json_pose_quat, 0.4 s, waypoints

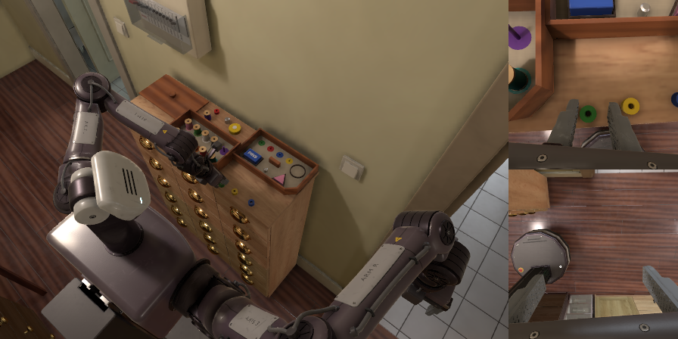R 347 -529 279, 0 0 -100, 0 -100 0, 110. L 448 112 52, 45 -10 -89, -21 -98 0, 33. Base. Camera -11 -400 1087, 44 35 -83, 59 -80 -2
{"right": {"position": [0.347, -0.529, 0.279], "rotation": [0.001, -1.000, 0.000, 0.001], "gripper": 0.110}, "left": {"position": [0.448, 0.112, 0.052], "rotation": [0.026, 0.966, -0.104, 0.237], "gripper": 0.033}, "base": [0.000, 0.000, 0.000]}

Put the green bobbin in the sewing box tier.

{"right": {"position": [0.348, -0.529, 0.279]}, "left": {"position": [0.442, 0.119, 0.036], "rotation": [0.027, 0.964, -0.099, 0.245]}, "base": [0.001, 0.000, -0.001]}
